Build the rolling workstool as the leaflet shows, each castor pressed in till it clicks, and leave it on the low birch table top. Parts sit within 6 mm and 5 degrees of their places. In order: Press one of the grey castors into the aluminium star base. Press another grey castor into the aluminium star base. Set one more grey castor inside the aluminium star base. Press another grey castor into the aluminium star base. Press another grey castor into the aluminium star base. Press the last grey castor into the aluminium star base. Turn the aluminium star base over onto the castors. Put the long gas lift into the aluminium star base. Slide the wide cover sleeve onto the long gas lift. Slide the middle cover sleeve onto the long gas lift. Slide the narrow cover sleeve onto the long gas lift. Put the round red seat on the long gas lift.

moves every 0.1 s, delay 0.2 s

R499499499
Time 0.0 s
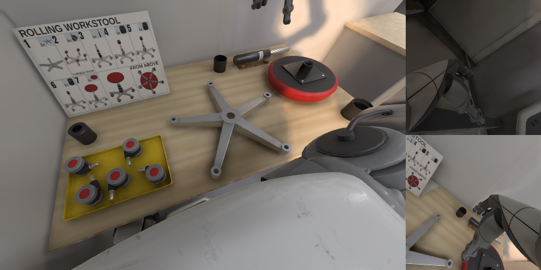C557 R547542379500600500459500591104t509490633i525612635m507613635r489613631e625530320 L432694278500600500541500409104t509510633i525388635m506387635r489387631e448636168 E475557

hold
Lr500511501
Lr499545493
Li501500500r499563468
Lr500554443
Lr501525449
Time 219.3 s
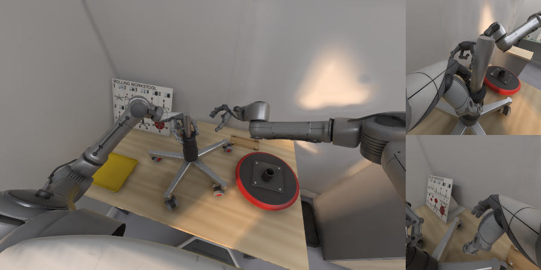C549 R515632387434575494487497599079t511503634i525599636m507599635r489543571e608566302 L485625357545575451426502433062t512488634i526411636m507410635r489455561e391618299 E516549

R520489483497503495500t501507500i500494500m499493500 L480499521t499503500i500496500m500496500r500501505
R531488475496505493500t502510500i500491500m500490500 L471498529499499500500i500497500m500497500r500501504
R538493469496505493500t502511500i500490500m500489500e529474482 L468497531497497500500t499505500i500494500m500495500
R541499467496504494500t502511500i500489500m500489500e528476480 L475497523493495498500t499507500i500493500m500493500e500493509
R542502467496503494500t502510500i500489500m500489500e528480477 L486497510489492497500t498510500i500490500m500490500
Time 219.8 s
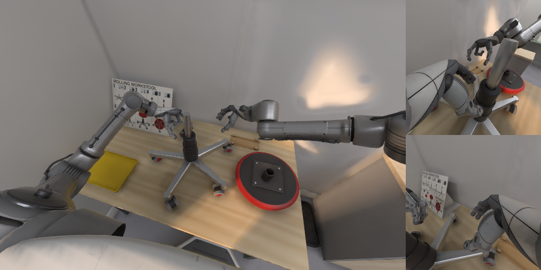C549 R525629379440580495493501600064t512511634i525591636m507590635r489543571e615560298 L476625366546574451426501432070t512492634i526406636m507406635r489456570e390615302 E516549

R542504467496503494500t501509500i500489500m500489500 L493495501486490497500t498511500i500490500m500489500
R542505467496503495500t501509500i500489500m500489500 L493492498486490497500t499508500i500492500m500492500
R542507467496503495500t501509501i500489500 L491491497486490497500
R541508468496503495500t501509501i500494500m500494500 L490489497485490496500
R541510468496503495500t500503500i500496500m500496500 L489487496485491496500
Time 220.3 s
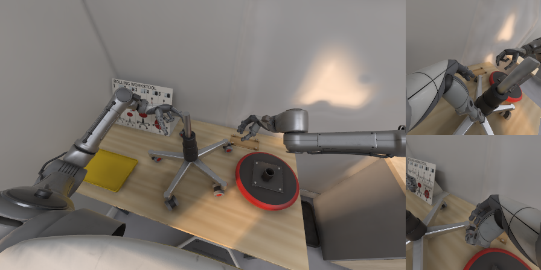C549 R547631362448585494501508600032t514526634i525574636m507573636r489543571e631552283 L469622371558559444438488423098t509506634i526392636m507392635r489456571e388613303 E516549

R541512468496503494500t501504500e517487475 L487486496485491496500
R540514469496503494500 L486484496485491496500
R538516470496504494500 L485482495485491496500
R534521473496504493500 L485482494484492496500
R526525479496504494500 L484480495484492496500
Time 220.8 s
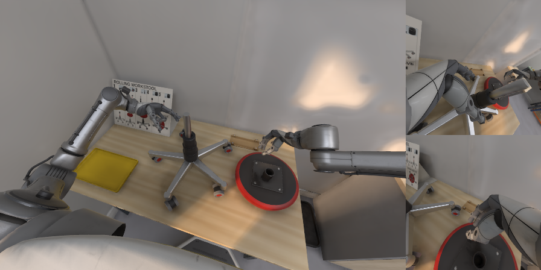C549 R570638345456589491509514599019t516533635i525568636m507568636r489543571e642548268 L462614369572537442451468419099t509506634i526391636m507392635r489456571e383611298 E516549

R517522487497503495500 L483480495484492496500
R508511494 L483479494485493496500
L483478494485493496500
L483478494484493496500
L487483494488495497500e492495495
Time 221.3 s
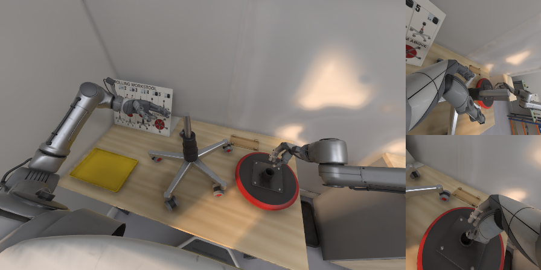C549 R580648337463592489515518597018t516534635i525568636m507568636r489543571e645551260 L454603367583514446460448425099t509506634i526391636m507392635r489456571e375607293 E516549

L494491496494498499500
hold
hold
hold
hold
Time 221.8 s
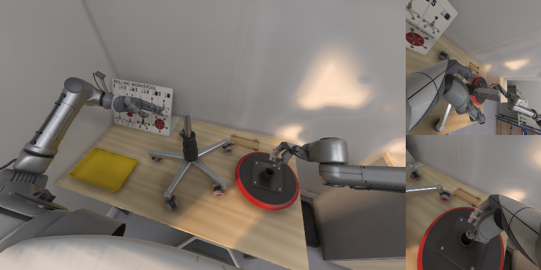C549 R580647337463592489515518597018t516534635i525568636m507568636r489543571e645550261 L449596366587504450463438431099t509506634i526391636m507392635r489456571e371603290 E516549

R500516498e497511506 L493489496493496498500
R501531498 L486479494486493496500
R500531498 L483476493483493496500
R500524498500501500500 L484477492483494496500
R500521498 L485478492483494496500
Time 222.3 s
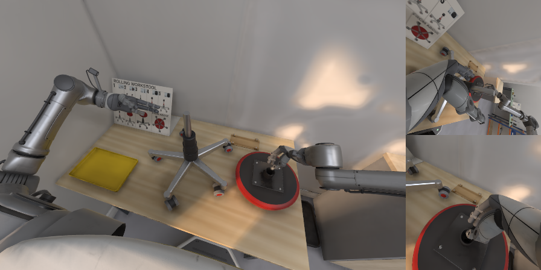C549 R580655337463592488515518597018t516534635i525568636m507568636r489543571e645554262 L445590365590495456465430437099t509506634i526391636m507392635r489456571e368601288 E516549

R501519499t501503500i500497500m500498500 L487478493482494496500
R501511499t501506500i500494500m500495500 L488479493482494496500
R500503499t501506500i500494500m500495500 L490480493483494496500
Rt501506500i500493500m500494500 L491482493483494495500
Rt501506500i500494500m500494500 L493484494485495496500
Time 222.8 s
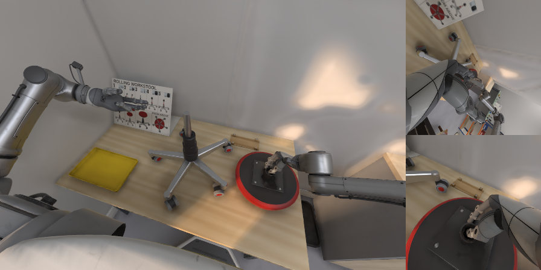C549 R580664337463592489516518597011t516538635i526564636m507565636r489543571e644564262 L438578362593476473467415460099t509506634i526391636m507392635r489456571e361593282 E516549

Rt501504500i500493500m500494500 L496490496491498497500
Rt501511496i499493497m500495497 L499495498496500499500
Rt504532484i496484492m499485491r500501497 L501498499499500500500
Rt508549468i493475485m498477484r500500497 L501499498
Rt509552463i493473484m498475483r500500497
